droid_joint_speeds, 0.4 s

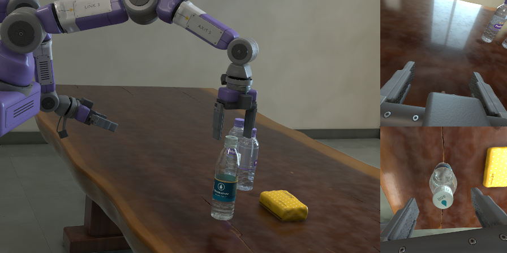R joints 77 46 -33 53 28 67 39, 9 -760 238, 0 0 -100, 59 -81 0, 88. L joints -69 94 -21 95 2 -57 14, 367 -344 131, 51 -78 -37, -84 -55 0, 94. Torso joints 318. Camera -1566 -759 641, 97 7 -24, 10 -99 10

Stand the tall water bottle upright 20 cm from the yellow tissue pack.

[-0.25, -0.50, -0.10, 0.68, -0.15, -0.17, -0.07, 0.00, 0.00, 0.00, 0.00, 0.00, 0.00, 0.01, 0.00, 0.00, 0.000]
